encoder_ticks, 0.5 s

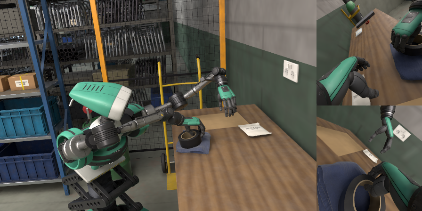R joints 140 2 -97 89 80 -39 46, 517 266 54, 18 27 -95, 51 80 32, 11, tips 15 34 124, 20 61 125, 4 59 125, -13 56 121, -27 57 109. L joints 128 66 -66 67 104 -98 -34, 587 434 135, -1 0 -100, -74 67 1, 77, tips 15 -1 124, 21 -93 126, 4 -93 125, -13 -93 121, -27 -94 107. Torso joints 65. Camera 1200 -800 642, -62 72 -31, 77 63 -10
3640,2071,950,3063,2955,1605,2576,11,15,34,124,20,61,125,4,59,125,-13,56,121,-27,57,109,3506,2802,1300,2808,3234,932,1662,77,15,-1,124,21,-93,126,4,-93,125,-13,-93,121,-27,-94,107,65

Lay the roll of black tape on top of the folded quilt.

3624,2012,970,2963,3070,1524,2452,0,15,64,110,20,43,119,5,50,121,-12,52,120,-27,57,109,3506,2802,1300,2808,3234,931,1662,77,14,-1,124,21,-92,125,4,-92,125,-13,-94,121,-27,-94,108,65
